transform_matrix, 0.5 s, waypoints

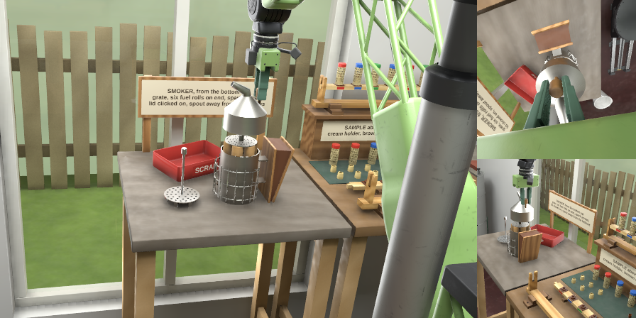R 862 61 278, 0 0 -100, -100 0 0, 21. Base. Camera -446 497 681, 88 -27 -39, -25 -96 9
matrix: 0.002 -1.000 0.001 0.862 -1.000 -0.002 -0.002 0.061 0.002 -0.001 -1.000 0.278; gripper: 0.021
base: 0.000 0.000 0.000

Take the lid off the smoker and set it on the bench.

matrix: 0.001 -1.000 -0.001 0.980 -1.000 -0.001 0.001 -0.071 -0.001 0.001 -1.000 0.269; gripper: 0.000
